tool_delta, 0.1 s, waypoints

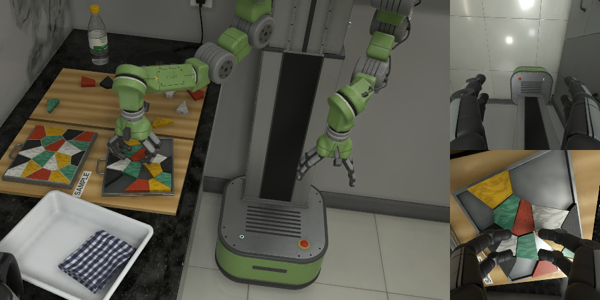R -186 931 1006, 0 100 0, 97 0 -25, 38, tips 19 -27 130, 18 27 130, -18 28 130, -18 -28 131. L 353 952 994, 0 100 0, -99 0 10, 126, tips 18 74 147, 18 -74 147, -18 -74 147, -18 74 147. Base. Camera 978, 4 66 75, 100 -7 0

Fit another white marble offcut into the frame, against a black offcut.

R568487494500500483496t500501499i500496498m500496498r500504498 L499500500500500500500 B500500500
